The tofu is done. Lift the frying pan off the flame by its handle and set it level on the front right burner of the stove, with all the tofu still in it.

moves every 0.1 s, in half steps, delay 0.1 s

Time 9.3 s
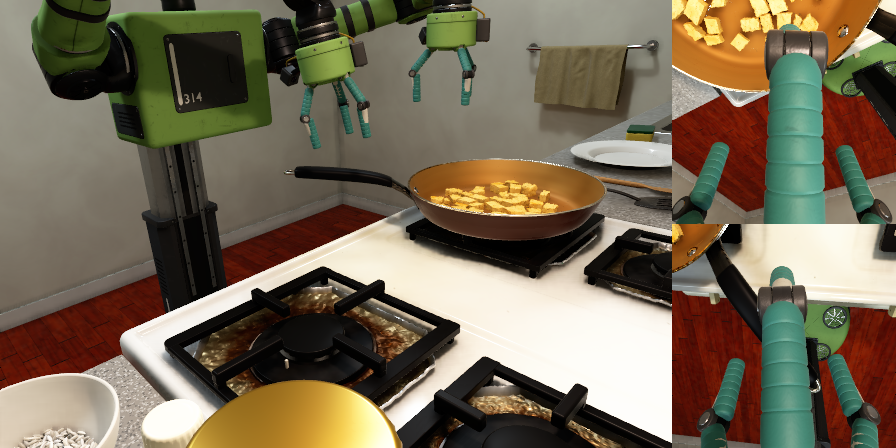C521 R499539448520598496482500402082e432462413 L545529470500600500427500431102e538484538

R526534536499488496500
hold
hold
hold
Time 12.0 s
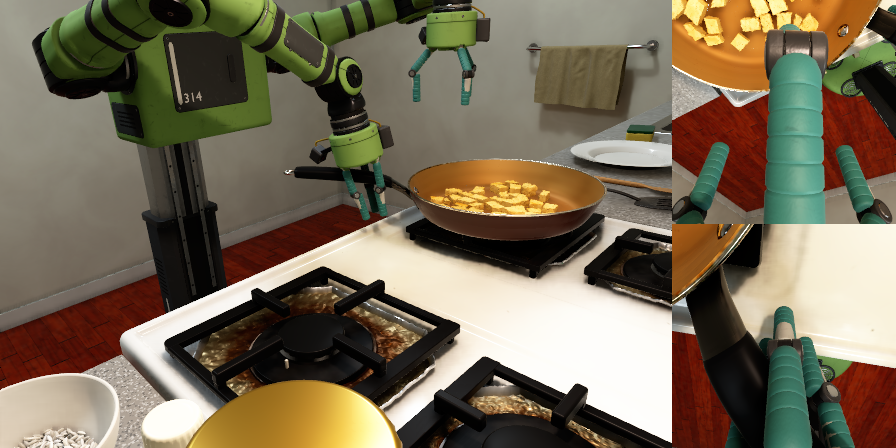C521 R508572451522597497488500401017e447480417 L545529470500600500427500431102e538484539

hold
R501498497499502498500
R506494498498502488500
R511486496497500478500
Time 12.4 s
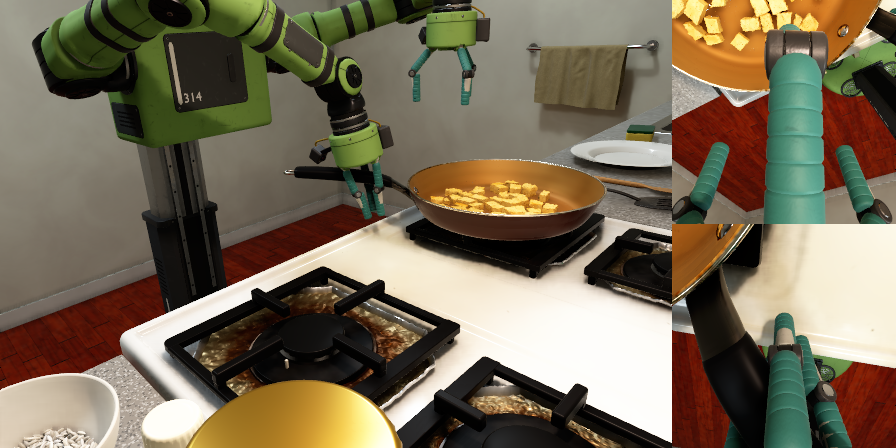C521 R508572451522597497487500401016e447480417 L545529470500600500427500431102e538484539

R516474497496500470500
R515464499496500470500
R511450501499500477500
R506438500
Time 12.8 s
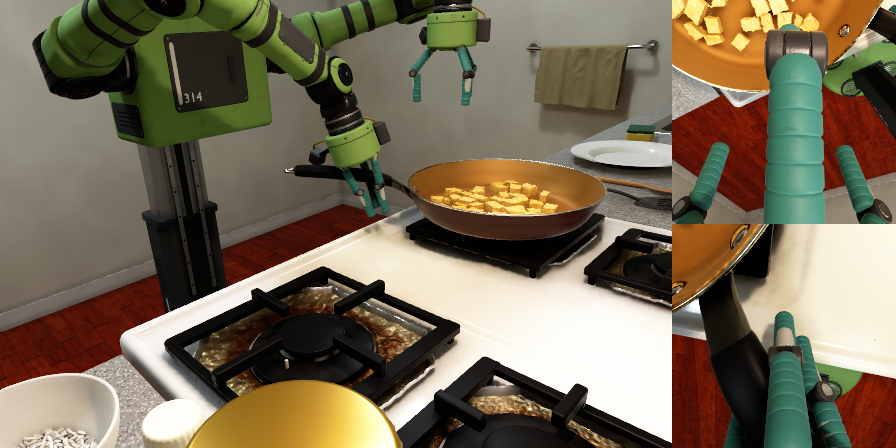C521 R510569451534594495487500401016e445476417 L545529470500600500427500431102e538484539

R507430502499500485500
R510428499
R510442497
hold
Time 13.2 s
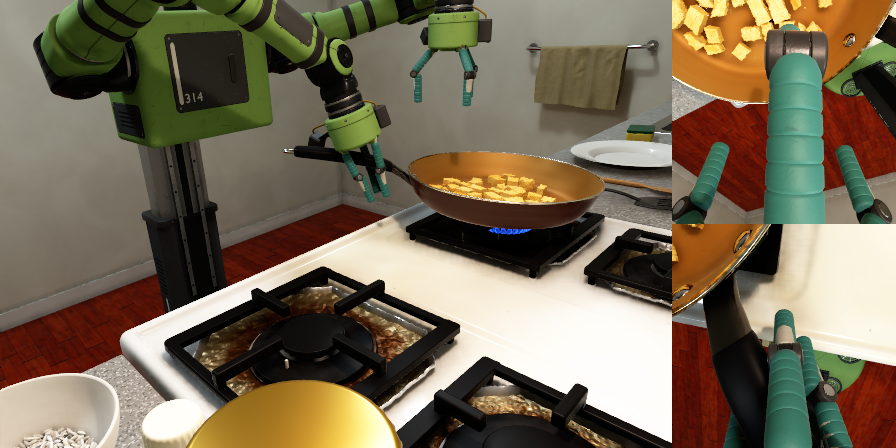C521 R510561451532595496488500401022e443472417 L545530470500600500427500431102e538484539

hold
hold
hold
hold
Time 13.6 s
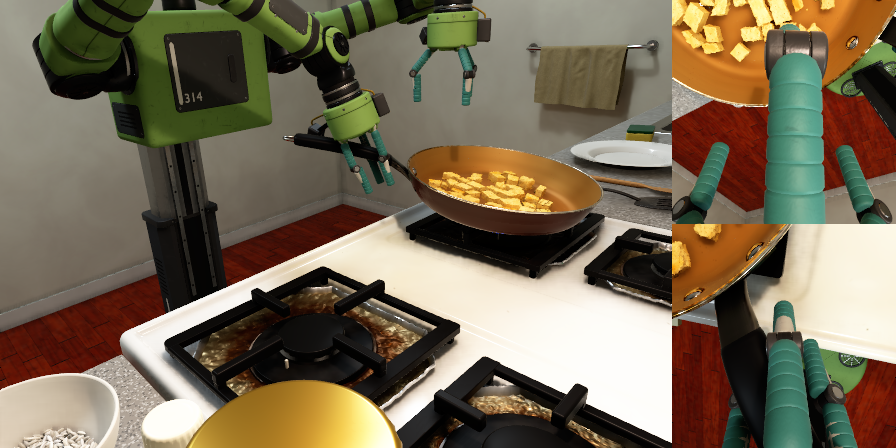C521 R511558451535594496488500401033e442471417 L545529470500600500427500431102e538484539

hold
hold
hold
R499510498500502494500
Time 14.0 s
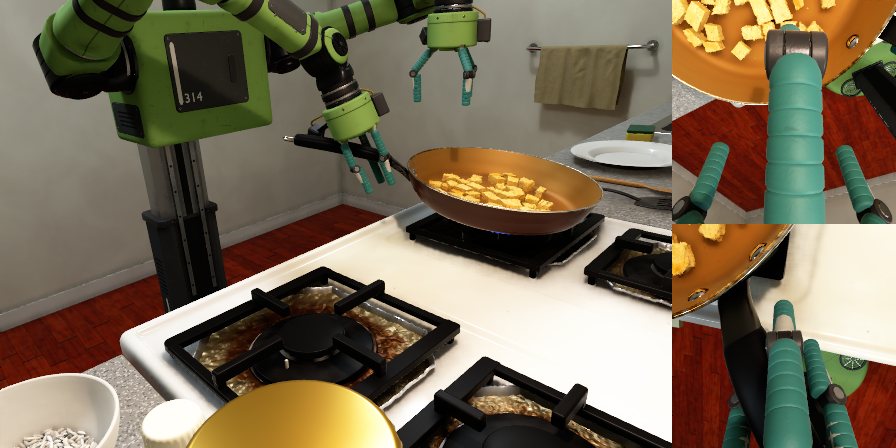C521 R511559451535594495488500401032e442471416 L545529470500600500427500431102e538484539

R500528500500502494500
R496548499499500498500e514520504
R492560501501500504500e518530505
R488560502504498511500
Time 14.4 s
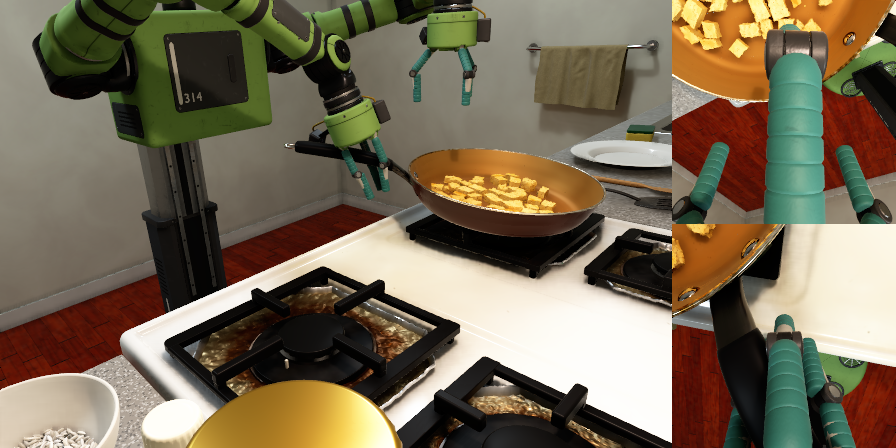C521 R510564451533594495486499401024e445474417 L545529470500600500427500431102e538484539

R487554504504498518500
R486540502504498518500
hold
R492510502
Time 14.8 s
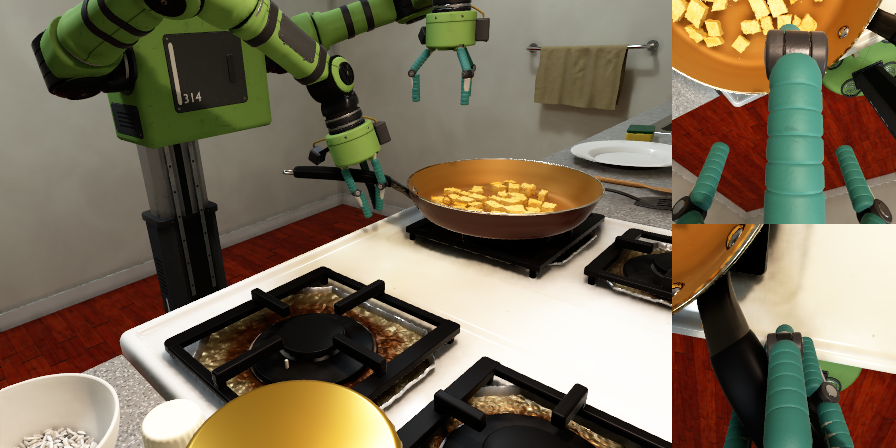C521 R509571451528596496487500401022e446478417 L545529470500600500427500431102e538484539

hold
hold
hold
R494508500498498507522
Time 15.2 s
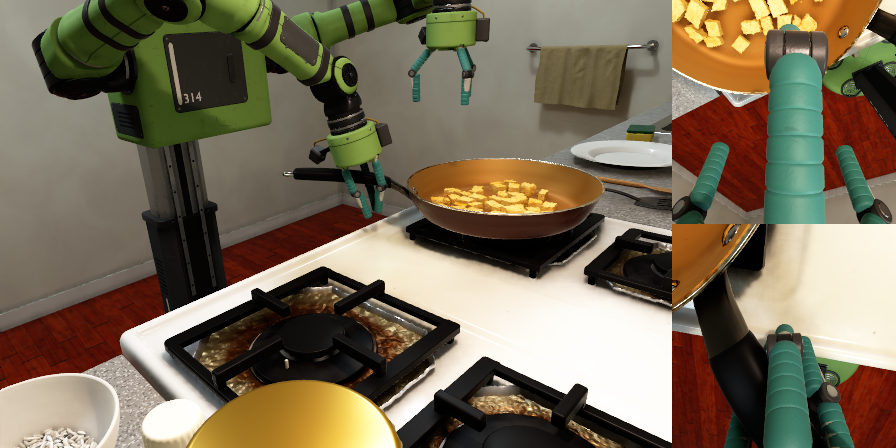C521 R509571451526597497487501401022e446479417 L545529470500600500427500431102e538484539

R493508498499496509500
hold
R496504499499496504500
hold
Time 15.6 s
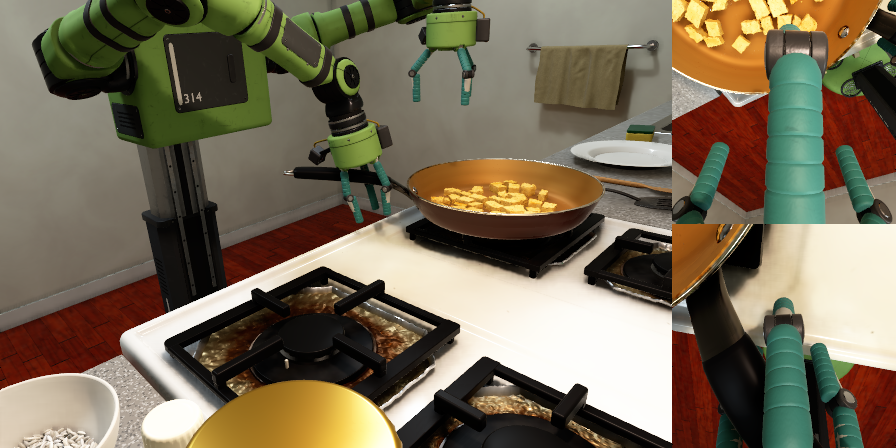C521 R508572451523597497488500401050e447480417 L545529470500600500427500431102e538484539

hold
hold
R500500500
hold
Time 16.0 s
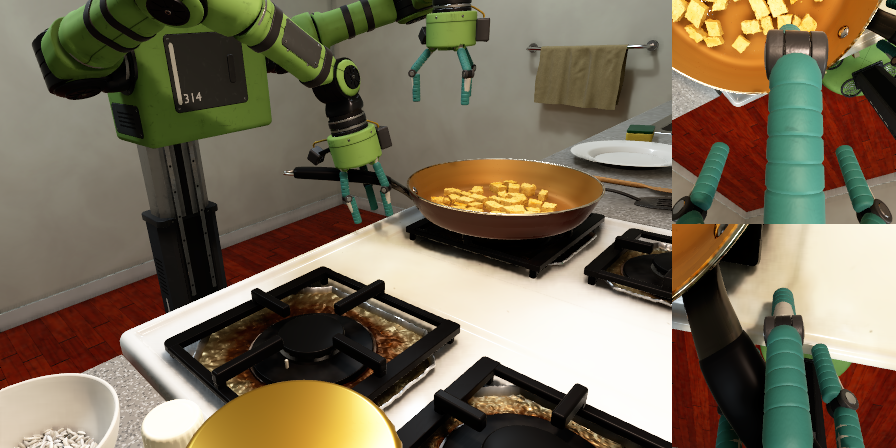C521 R508572451523597497489500401051e447480417 L545529470500600500427500431102e538484539

hold
R500500500501500502460
R500500500500500500460
R500500500500500500460
R500500500500500500467
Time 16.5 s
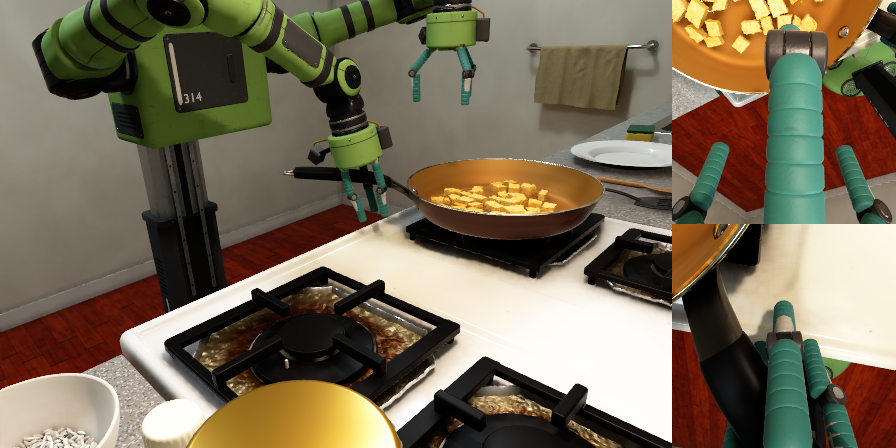C521 R508572451522597498490500401021e447480417 L545529470500600500427500431102e538484539

hold
hold
R503496497498500494500
R510488497497500484500
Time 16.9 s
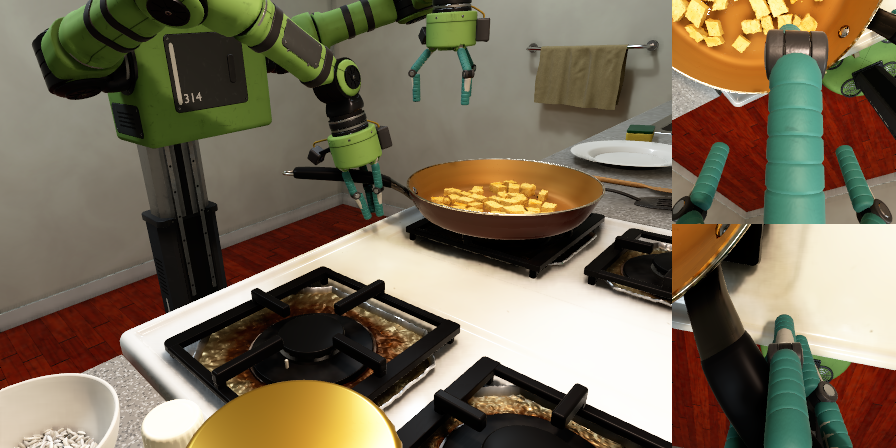C521 R508572451523597498489500401017e447480417 L545529470500600500427500431102e538484539

R514478498498500473500
R516468499498500467500
R515452501498500469500
R507444502
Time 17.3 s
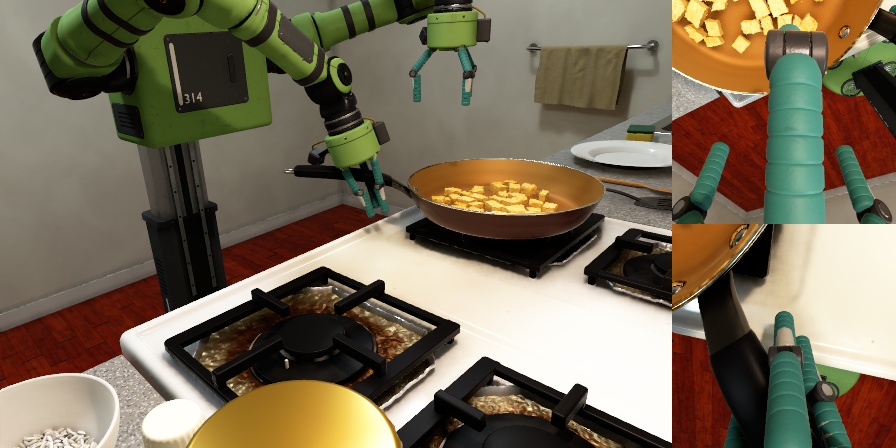C521 R510568451534594496489500401016e445476417 L545529470500600500427500431102e538484539

R507434502e474454498
R511426501e472452498
R510434497e472456497
R506452494497502478500e479466499
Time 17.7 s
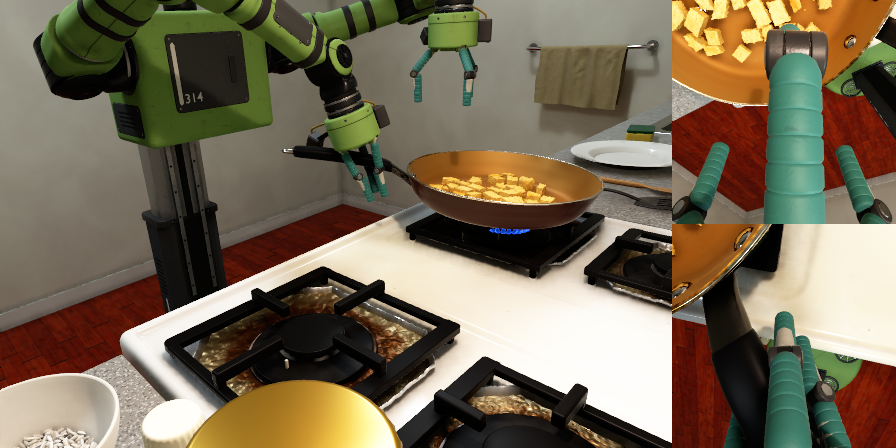C521 R510561451532595497489500401016e443471417 L545530470500600500427500431102e538484539

hold
R501476497
R506480498498500480500
R506482498498502475500
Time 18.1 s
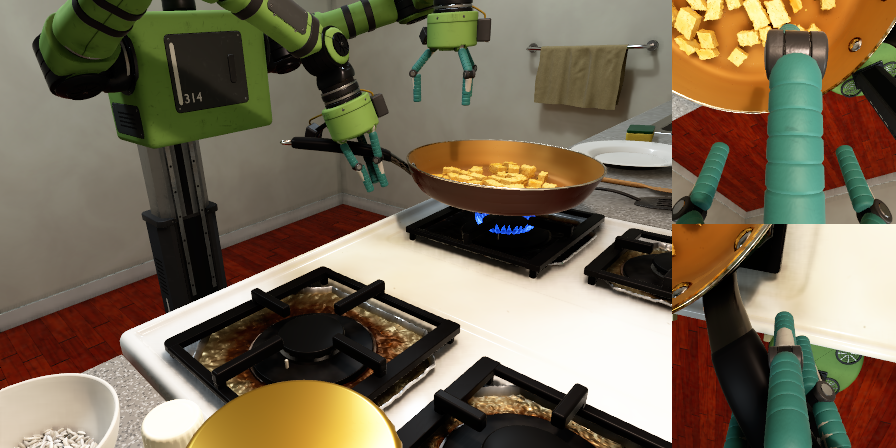C521 R510558451533594497490500401016e442470417 L545530470500600500427500431102e538484539

R504484499498502473500
R501486497499500477500
hold
R505488496498500482500
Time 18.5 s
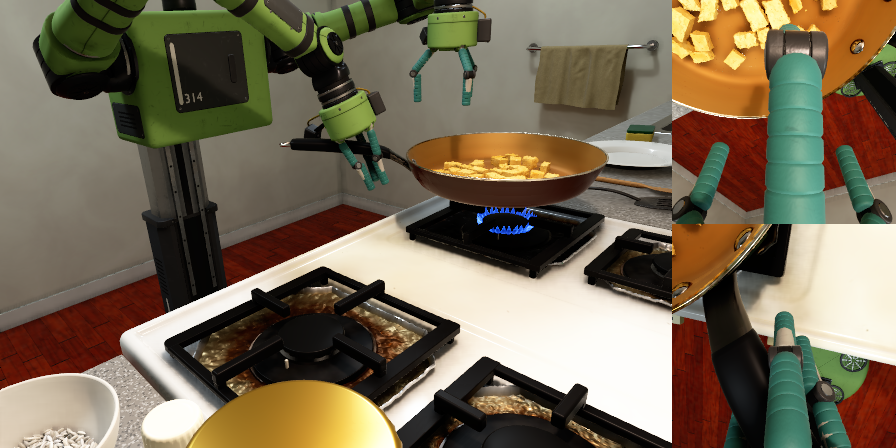C521 R510558451537593497490500401016e441469417 L545529470500600500427500431102e538484539

R505488496
R503488497498502482500
R501488497498500482500
hold
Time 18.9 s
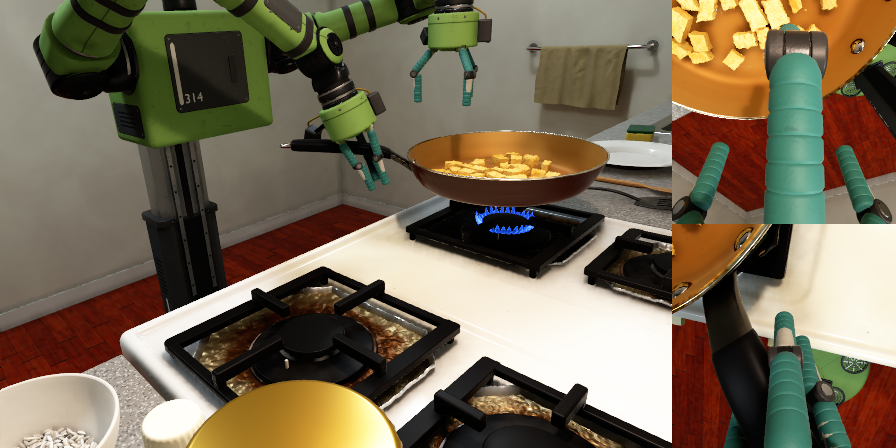C521 R510558451538592496489501401016e441468417 L545530470500600500427500431102e538484539

hold
hold
hold
hold
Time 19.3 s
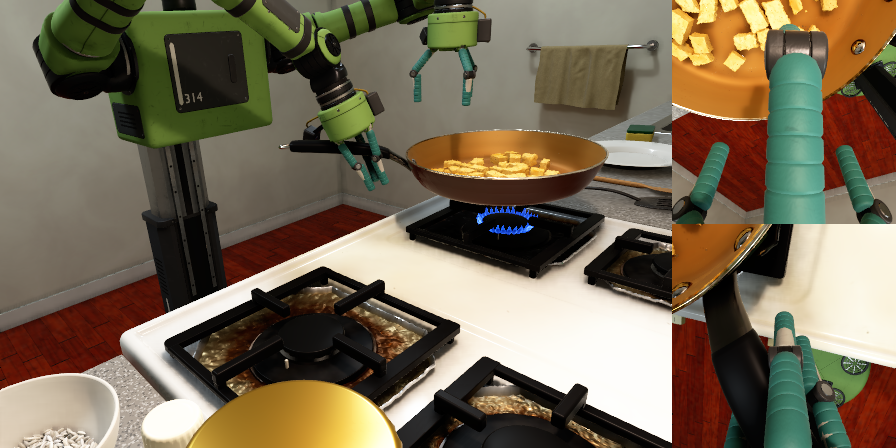C521 R510558451539592497490501401016e440468417 L545530470500600500427500431102e538484539

hold
R505484496
R509482495
hold
R509484495498502482500
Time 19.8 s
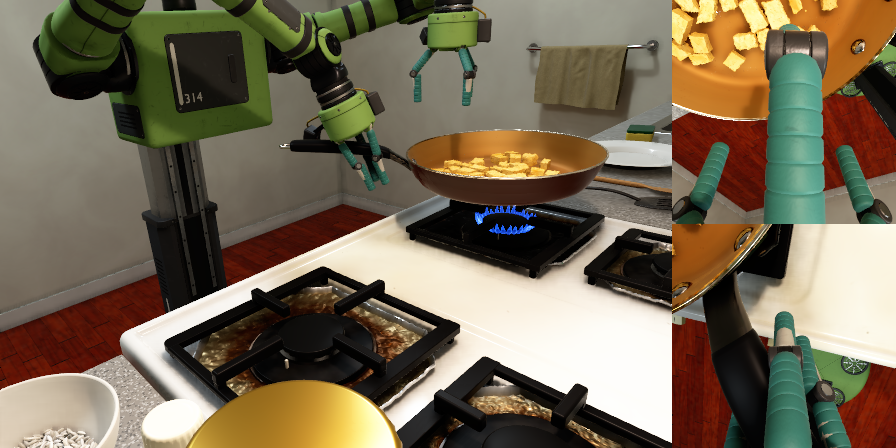C521 R510558451539592497490501401016e440468417 L545530470500600500427500431102e538484539

hold
hold
hold
hold
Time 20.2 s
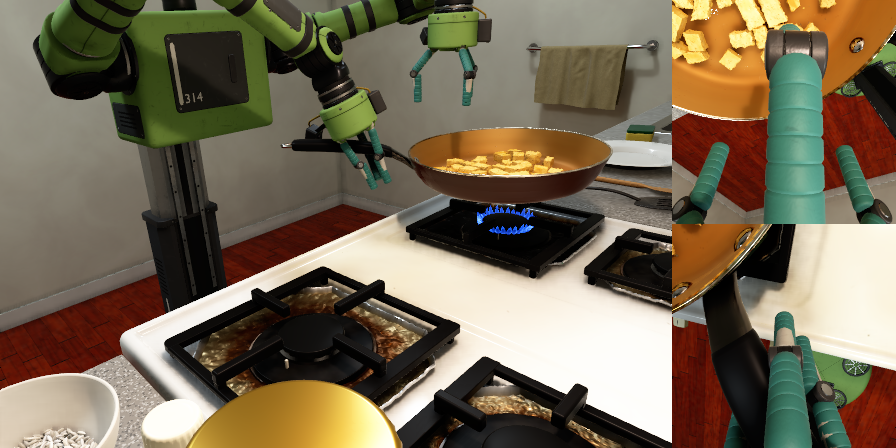C521 R511557451539592496489501401016e440468417 L545530470500600500427500431102e538484539

R489486485499502484500
R470486472499504484500
R445484453497508484500
R423484439498512486500
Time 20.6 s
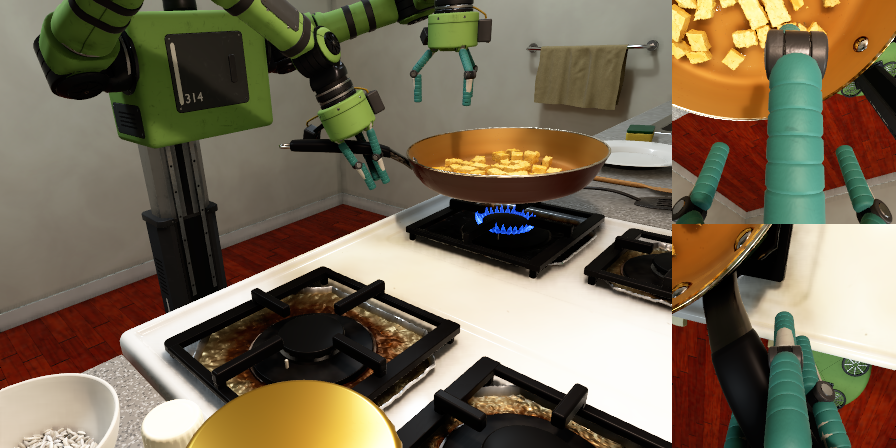C521 R508557449540592496489501401016e437467414 L546530470500600500427500431102e538484539

R404484424498514488500
R393486415500516487500e408472450
R386488409500516487500e397472449
R382488408499518490500e386492440
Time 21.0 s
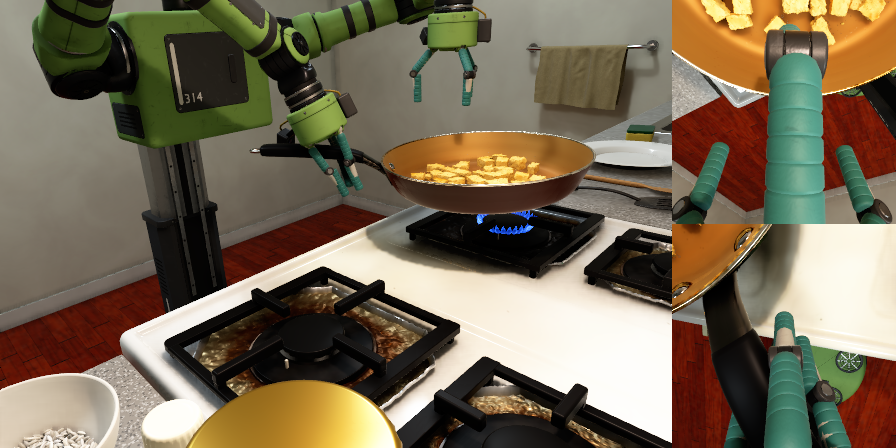C521 R494557438540591493482501402016e424462406 L545529470500600500427500431102e538483539

R380488408499516490500e369530420
R380490408499516490500e350566408
R381492406499516490500e332594409 Le497504497
R381492404499518490500e323602427
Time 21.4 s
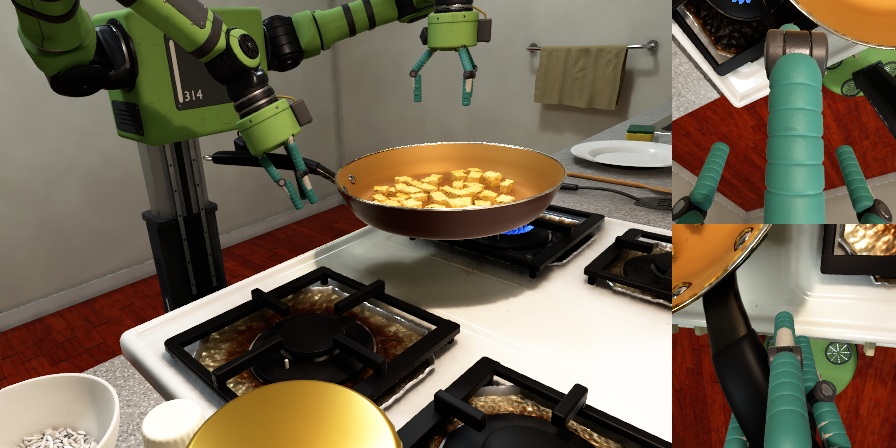C521 R476556424539592491473502404016e403466394 L545529470500600500427500431102e539483539

R381492404497518490500e318608450 Le497508497
R383492405496516489500e316608471
R383492405496516487500e314610497 Le495506497
R384496407496516487500e321608518
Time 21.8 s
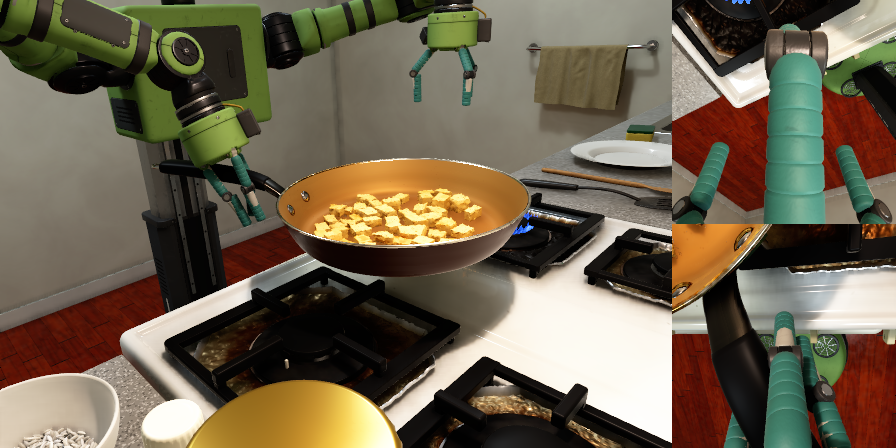C521 R458557409536593489464502407016e376480386 L545530469500600500427500431102e539483539

R389504412496516487500e339606535 Le495508497
R399514421494516487500e365596544
R419530438493512485500e400584541 Le493510498
R440540456493510485500e431572535
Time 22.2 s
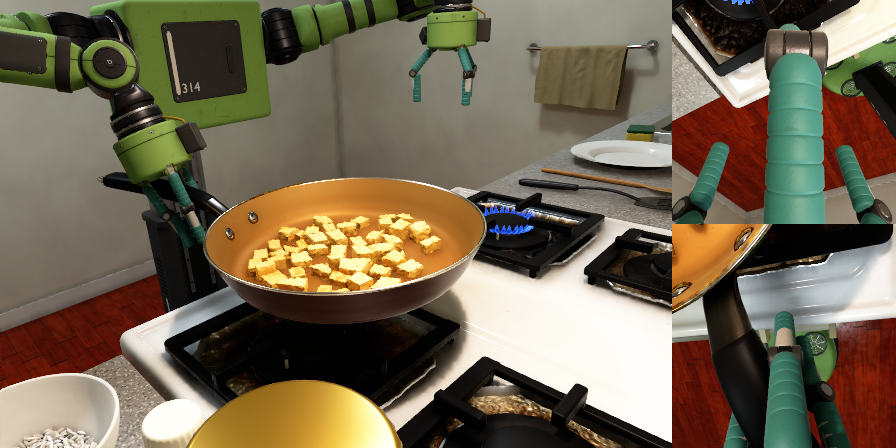C521 R442559396534593486456503410016e354493391 L545529469500600500427500431102e539482539

R462542474e461552521 Le495510497
R480536490e485540511
R492528496495500485500e497524503 Le495506497
R496520501496498487500e504522501
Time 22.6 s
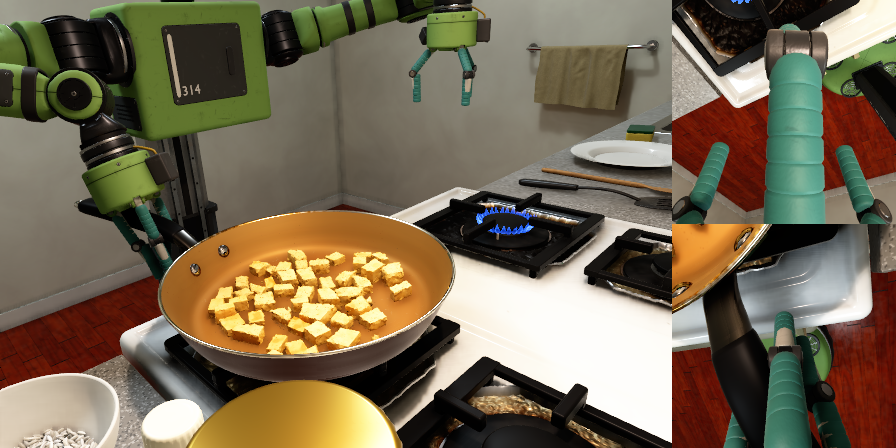C521 R436567391532593485453502412016e350498393 L545530469500600500427500431102e539483539

R492514502499498492500e509514495 Le496504499
R491506505501498496500e513512494
R489504506501498497500e513510494 Le496506499
Re515508493 Le496504499
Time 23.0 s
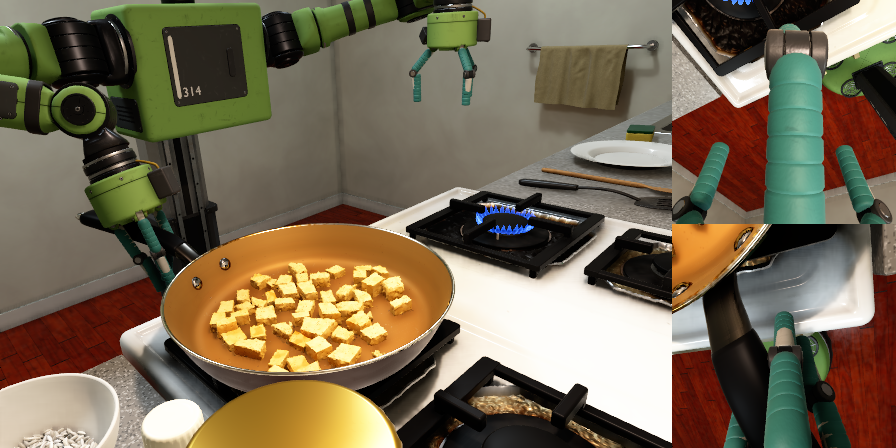C521 R436570391533593484453501412016e350498393 L545529470500600500427500431102e539482539

Re515508493 Le495510497
Re517508493 Le493506498
R493498504e517508493 Le493504498
Re517506493 Le491502499
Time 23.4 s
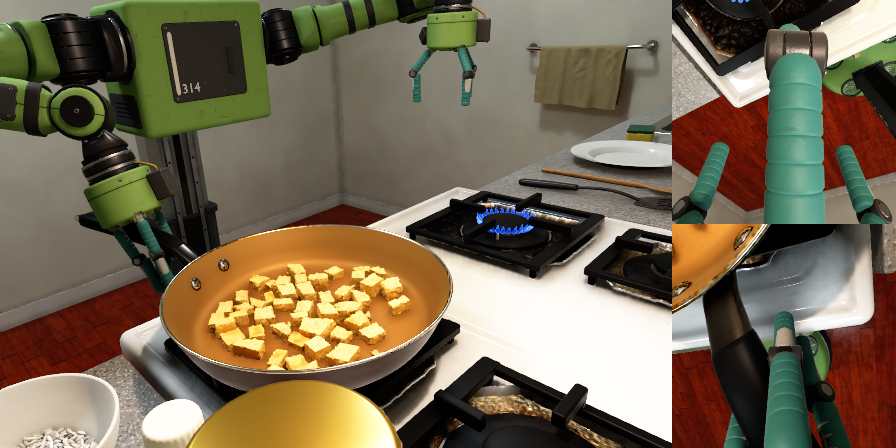C521 R436570391533593484453501412016e350498393 L545530470500600500427500431102e539484539

hold
hold
R495504504502500512540
R497504503502500514540
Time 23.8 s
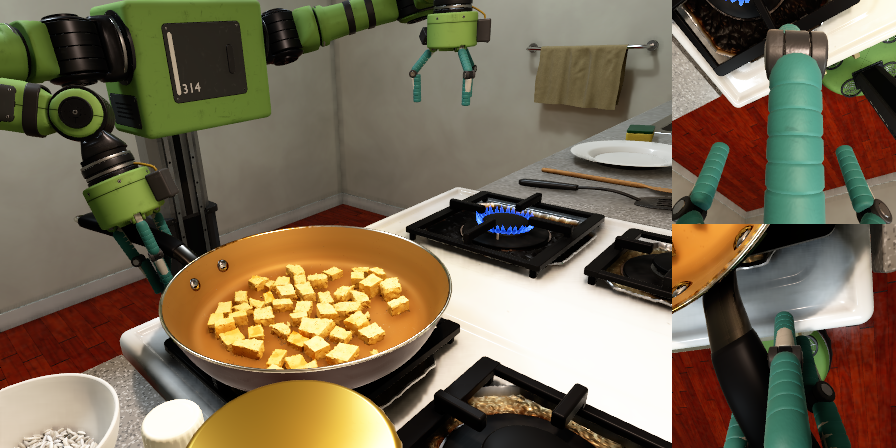C521 R435570392532594485454502411018e350498393 L545529470500600500427500431102e539484539

R499502503501500510540
R500500500501500504540
hold
hold
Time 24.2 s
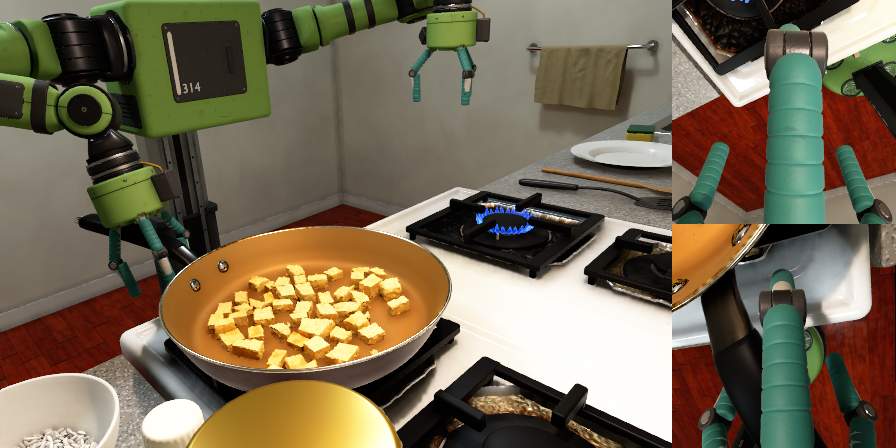C521 R435571392528595486454500411080e352498392 L545529470500600500427500431102e539484539

R498496501
R493478504
R487454506
R476418512
